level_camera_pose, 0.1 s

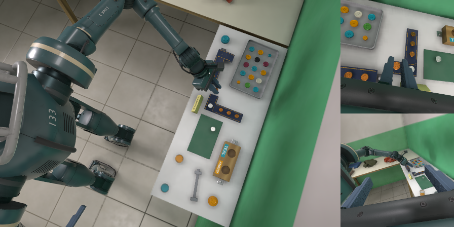R -172 675 -126, 49 8 87, 87 3 -50, 110. L 192 960 327, 59 76 -29, -44 -1 -90, 15. Base. Camera 1847, 0 97 23, 100 0 0
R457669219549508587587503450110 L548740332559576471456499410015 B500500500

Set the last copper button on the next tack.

L550741345561576477465500406000
